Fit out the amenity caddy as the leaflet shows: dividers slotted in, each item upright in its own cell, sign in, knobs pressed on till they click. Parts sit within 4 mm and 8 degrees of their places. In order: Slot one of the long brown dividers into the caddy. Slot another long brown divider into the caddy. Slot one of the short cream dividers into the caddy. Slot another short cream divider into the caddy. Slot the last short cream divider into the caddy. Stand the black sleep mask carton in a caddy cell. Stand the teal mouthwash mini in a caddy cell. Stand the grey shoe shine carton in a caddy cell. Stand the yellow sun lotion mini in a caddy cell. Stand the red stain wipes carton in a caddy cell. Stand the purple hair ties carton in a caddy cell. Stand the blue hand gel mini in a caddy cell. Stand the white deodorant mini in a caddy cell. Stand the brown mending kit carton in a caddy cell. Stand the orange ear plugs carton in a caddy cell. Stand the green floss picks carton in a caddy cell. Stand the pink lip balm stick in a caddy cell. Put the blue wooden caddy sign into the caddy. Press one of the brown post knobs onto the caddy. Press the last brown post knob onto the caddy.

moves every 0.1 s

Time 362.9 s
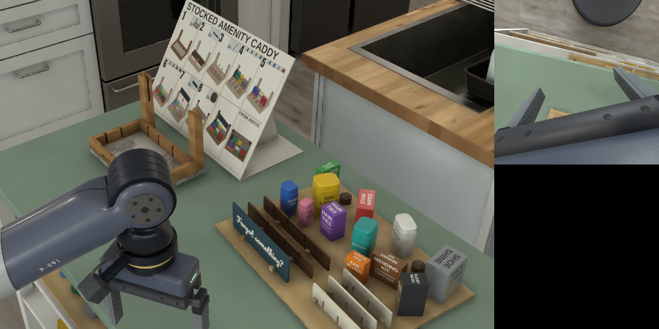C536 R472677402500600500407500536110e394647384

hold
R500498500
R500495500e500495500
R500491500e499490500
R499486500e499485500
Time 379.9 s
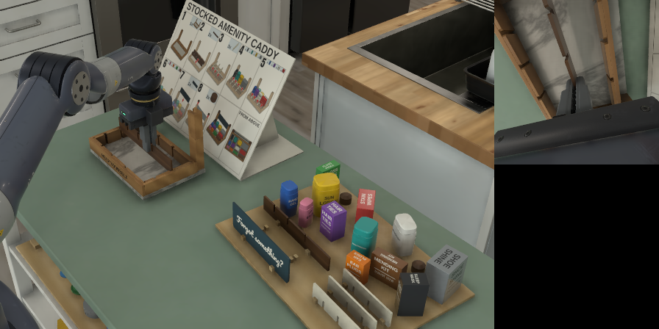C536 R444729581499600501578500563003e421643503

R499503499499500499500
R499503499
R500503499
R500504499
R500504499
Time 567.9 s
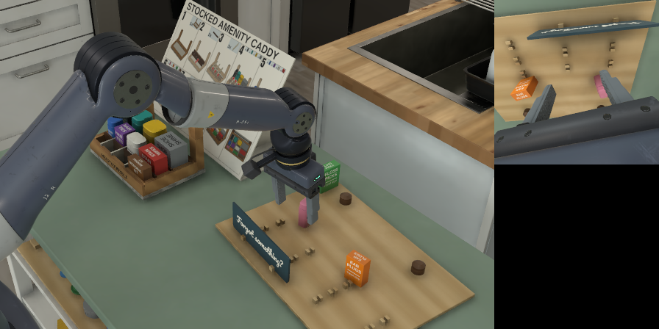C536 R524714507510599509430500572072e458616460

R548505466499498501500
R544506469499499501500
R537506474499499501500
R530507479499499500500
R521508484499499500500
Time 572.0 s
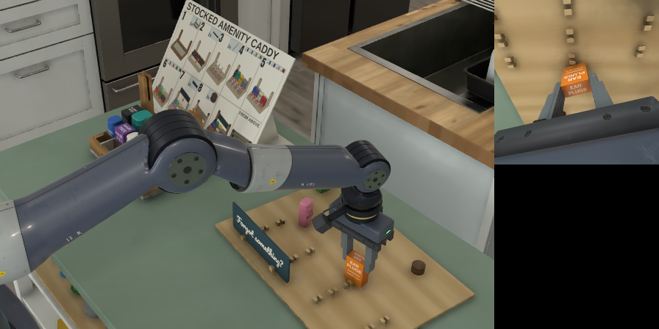C536 R552729488506600506428500570039e475641453

R499489501500500500497
R497480502500498500500
R490476507500494500500
R482477513500490500500
R473479521500484500500
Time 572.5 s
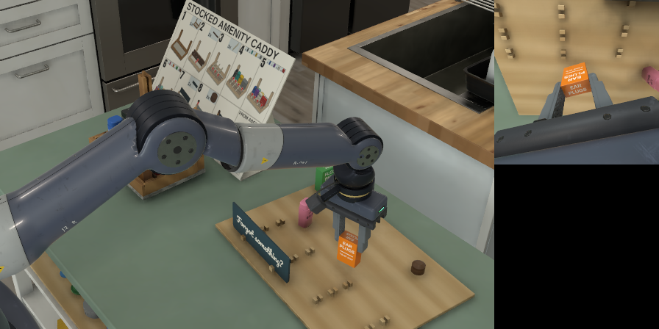C536 R547719492506600507421500561039e471634454

R465480528500478500500
R457481534500473500500
R453483537500470500500
R451486538500470500500
R451488537500470500500
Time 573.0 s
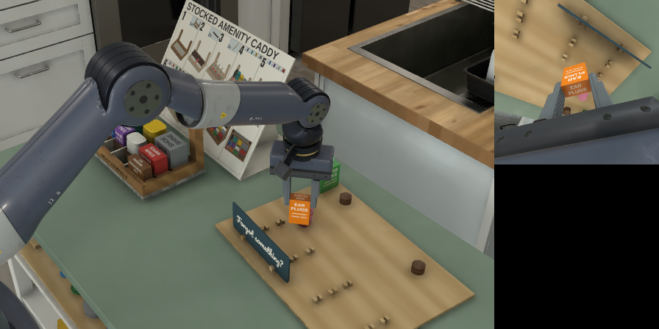C536 R526711510502600509402501519039e459619462

R450489537500469501500
R449490537500468501500
R450492535500469500500
R450492535500469500500
R450492536500468500500
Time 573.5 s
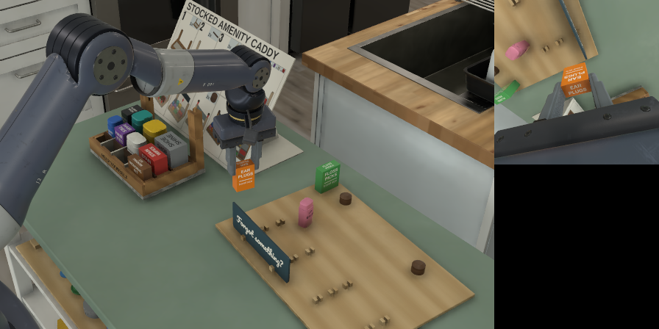C536 R495706532497600508411501455039e445612471

R449494536500467501500
R448495535500467501500
R449495534500467500500
R450495534500467500500
R449496534500467500500
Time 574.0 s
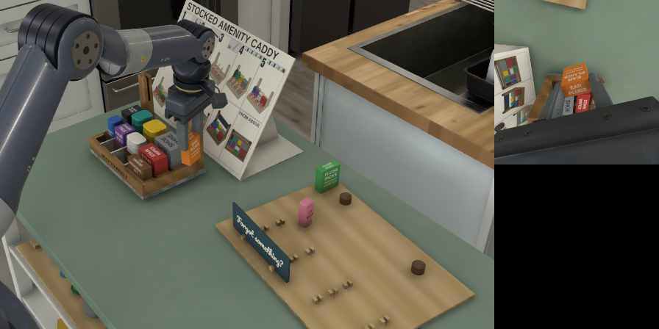C536 R467704552493600504455500410039e433613481

R448497535500466500500
R450497535501466500500
R451497535501465501500
R452498534500466501500
R453500533500466500500
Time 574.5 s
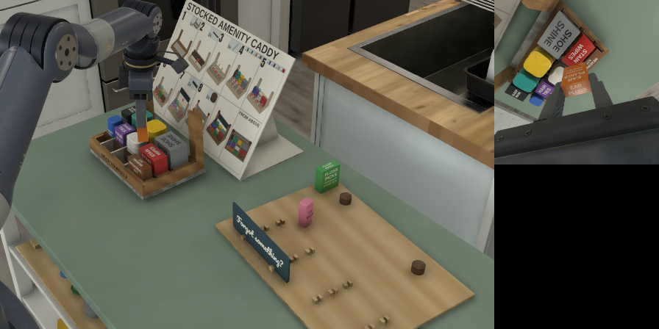C536 R440703572492600498519500402039e420621493

R456501531500468500500
R463502527500473500500
R470504523501478500500
R477507517501483501500
R484507511500488501500
